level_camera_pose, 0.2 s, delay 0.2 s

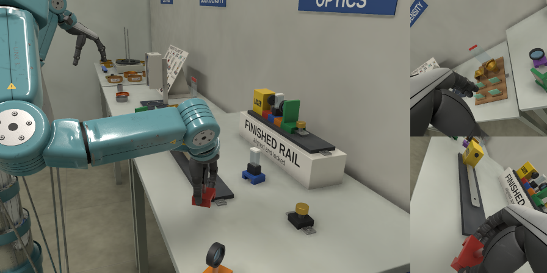R 0 396 688, 0 100 0, 27 0 96, 46, tips 15 12 125, 21 72 125, 4 73 125. L -414 206 1285, 0 100 0, -65 0 -76, 96, tips 15 12 123, 21 -106 124, 4 -106 125. Base. Camera 466, 0 36 93, 100 -1 0
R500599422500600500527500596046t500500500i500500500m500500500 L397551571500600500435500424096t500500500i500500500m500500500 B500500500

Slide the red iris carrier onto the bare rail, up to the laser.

R503598439499600499570501571031t501522497i500486497m500492498
